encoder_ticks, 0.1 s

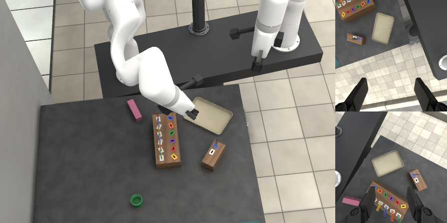R joints 48 -6 -38 115 22 79 -108, 454 -172 222, -22 40 -89, 92 40 -5, 64. L joints 37 -20 -2 117 4 77 -83, 379 89 299, 4 -13 -99, -89 45 -9, 89. Camera 1338 -318 1619, -53 5 -85, 21 98 -7
2597,1981,1612,3358,2302,2951,814,64,2463,1819,2028,3380,2094,2925,1103,89

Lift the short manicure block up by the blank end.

2544,2206,1572,3220,2478,3066,607,64,2464,1820,2028,3379,2095,2925,1103,89
